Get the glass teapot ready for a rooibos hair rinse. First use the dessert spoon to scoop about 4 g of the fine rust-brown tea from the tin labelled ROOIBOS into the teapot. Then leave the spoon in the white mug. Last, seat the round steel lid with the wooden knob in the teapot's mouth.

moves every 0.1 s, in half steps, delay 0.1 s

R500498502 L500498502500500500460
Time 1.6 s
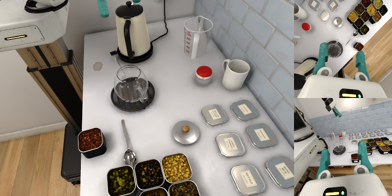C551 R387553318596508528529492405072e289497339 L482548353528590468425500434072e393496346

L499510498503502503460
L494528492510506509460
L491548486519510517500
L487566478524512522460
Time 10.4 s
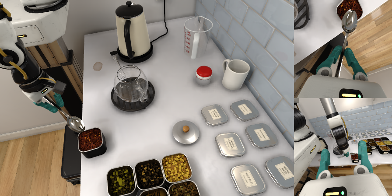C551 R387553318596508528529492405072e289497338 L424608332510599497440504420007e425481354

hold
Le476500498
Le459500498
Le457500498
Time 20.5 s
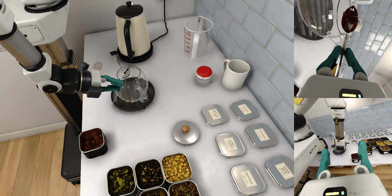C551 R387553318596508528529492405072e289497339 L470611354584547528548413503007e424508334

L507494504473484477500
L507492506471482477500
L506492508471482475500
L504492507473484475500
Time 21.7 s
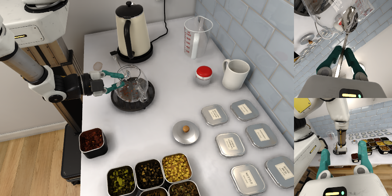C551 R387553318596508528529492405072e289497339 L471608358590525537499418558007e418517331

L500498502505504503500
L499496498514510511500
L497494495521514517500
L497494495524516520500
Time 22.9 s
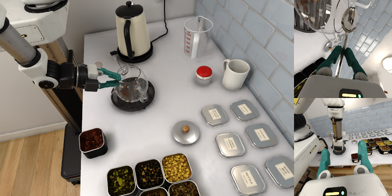C551 R387553318596508528529492405072e289497338 L468606356586545524544411511007e421504335

L499504498525518523500
L499506498525518523500
L499508498525518523500
L500510498525518523500
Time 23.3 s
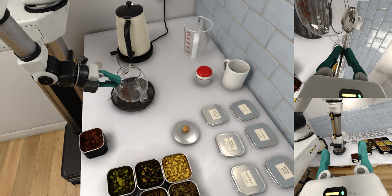C551 R387553318596508528529492405072e289497338 L468607355581554522557419489007e423501337

L500510498525518523500
L502510499525518523500
L500508500525520523500
L500508502525520523500
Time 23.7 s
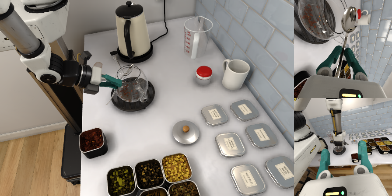C551 R387553318596508528529492405072e289497339 L468609354576561523565431469007e426499338

L500506502525518523500
L501506502525518523500
L501504504525518523500
L501504506525518523500
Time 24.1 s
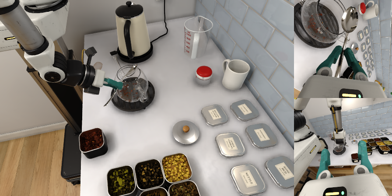C551 R387553318596508528529492405072e289497339 L468611354567569526570452447007e430497341

L499502506525518523500
L498500508524518522500
L498500508521516517500
L501500506517512514500
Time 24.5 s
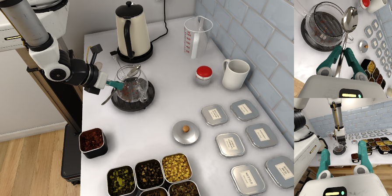C551 R387553318596508528529492405072e289497339 L468612355560574530568472432007e433495343

L501498504510506509500
hold
L500498502
hold
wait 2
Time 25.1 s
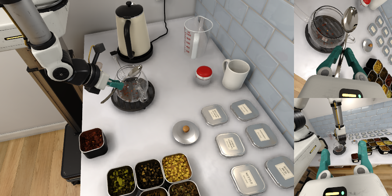C551 R387553318596508528529492405072e289497339 L468611355558575532567478429007e434494344

L487502495501510502500
L470504487502520507500
L458506480504526509500
L452506478504532511500
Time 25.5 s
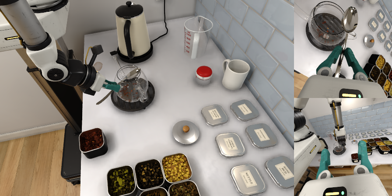C551 R387553318596508528529492405072e289497338 L463612353559577526559482421007e432494343

L448506477503534513500
L448506477503536515500
L452506478505536514500
L453504481505536514500
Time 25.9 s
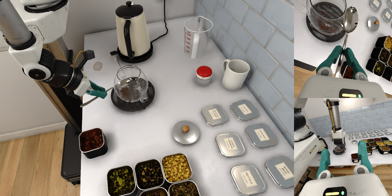C551 R387553318596508528529492405072e289497338 L454614348557581516542488410007e428493343

L455504481505534514500
L455502483503534513500
L459502484503536513500
L460502486503536513500
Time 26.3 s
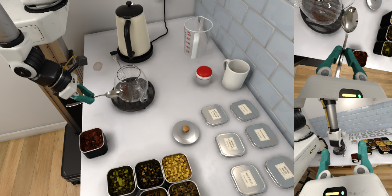C551 R387553318596508528529492405072e289497338 L444615344551586503516494401007e424492343

L462502487505536514500
L462500487505534514500
L464500485505534514500
L466500486503536513500
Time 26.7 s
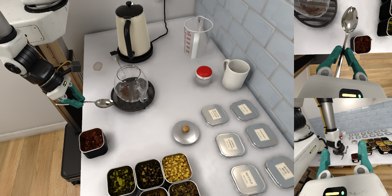C551 R387553318596508528529492405072e289497338 L436615340542590495491498400007e422490344

L468500486503536513500e486490509
L470498489505534515500e477488511
L472498487505534514500e477488509
L475498486503534513500e482490506
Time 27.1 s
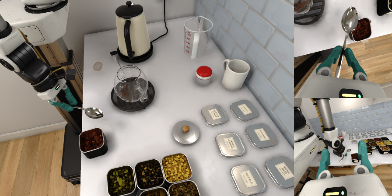C551 R386553318596508528529492405072e289497339 L430615337531594489467499406007e418488346

L477498486503536513500e488492507
L479498487503534513500e492494506
L480498487504528511500e495496505
L486498489502522509500e497498503
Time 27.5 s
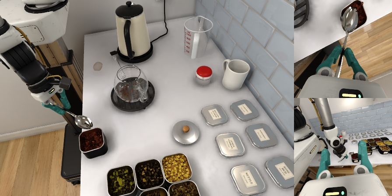C551 R387553318596508528529492405072e289497339 L425615334520597485446498416007e416487347

L493498494501512504500
hold
hold
hold
L504496501506502510500
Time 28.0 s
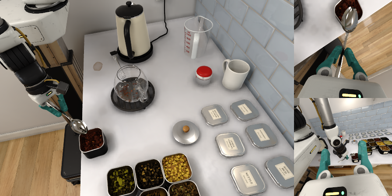C551 R386553318596508528529492405072e289497339 L424615333517597485442497419007e415486347

L506494499512502517500
L509490496519500525500
L512490493522500528500e530496505
L515488489524500530500
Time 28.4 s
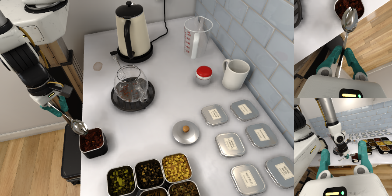C551 R386553318596508528529492405072e289497339 L425614333507599492441498419007e419485349

L519490490526500531500
L519498490524500530500e562522492
L518510492520502527500e563532486
L512524495512500517500e552538481
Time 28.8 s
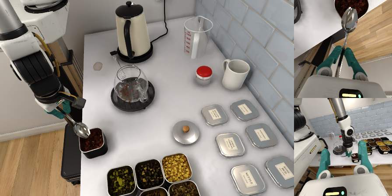C551 R386553318596508528529492405072e289497339 L428613330484598511441499419007e431489347

L504536499e538538480
L500538500e531534483
L502534500e526532486
L506528499495500495500e515522489
